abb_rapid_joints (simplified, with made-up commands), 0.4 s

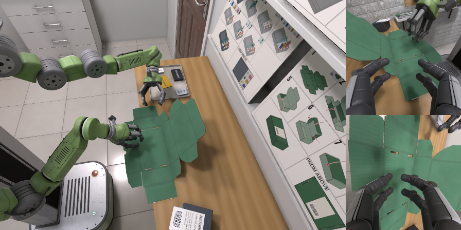R joints -37 -28 48 99 11 -93 50, 492 21 65, 67 15 -72, 71 16 69, 17, tips 19 -31 150, 18 2 143, -18 2 143, -18 -32 150. L joints 22 39 31 14 120 -153 31, 578 197 82, -16 -88 -46, -95 26 -17, 61, tips 18 38 146, 18 -38 147, -18 -38 146, -18 38 147. Torso joints 602. Base. Camera 520 -445 862, 15 57 -81, 98 -20 4
T_ROB_R: MoveAbsJ [-37.2,-28.2,48.2,98.7,10.6,-93.1,49.7], v10, fine, tool0;
T_ROB_R: g_MoveTo 17.1;
T_ROB_R: Set_thumb [19.2,-30.7,149.7];
T_ROB_R: Set_index [18.4,2.4,143.2];
T_ROB_R: Set_middle [-18.4,2.2,143.1];
T_ROB_R: Set_ring [-18.4,-32.5,150.3];
T_ROB_L: MoveAbsJ [22.3,38.8,31.1,13.6,120.1,-153.0,30.6], v10, fine, tool0;
T_ROB_L: g_MoveTo 60.5;
T_ROB_L: Set_thumb [18.4,38.4,146.2];
T_ROB_L: Set_index [18.4,-38.1,146.8];
T_ROB_L: Set_middle [-18.4,-37.6,146.4];
T_ROB_L: Set_ring [-18.4,37.7,146.6];
Set_torso [601.9];
Set_base [0.0,0.0,0.0];

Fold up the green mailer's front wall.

T_ROB_R: MoveAbsJ [-36.4,-27.0,47.9,97.3,11.2,-92.7,49.0], v200, fine, tool0;
T_ROB_R: g_MoveTo 16.8;
T_ROB_R: Set_thumb [19.3,-31.0,149.7];
T_ROB_R: Set_index [18.4,2.3,143.2];
T_ROB_R: Set_middle [-18.4,2.3,143.0];
T_ROB_R: Set_ring [-18.4,-31.9,150.0];
T_ROB_L: MoveAbsJ [22.1,42.1,25.9,14.4,118.5,-151.4,28.9], v200, fine, tool0;
T_ROB_L: g_MoveTo 60.6;
T_ROB_L: Set_index [18.4,-37.5,146.9];
T_ROB_L: Set_middle [-18.4,-37.2,145.9];
T_ROB_L: Set_ring [-18.4,38.4,146.6];
Set_base [-67.2,-4.3,0.2];
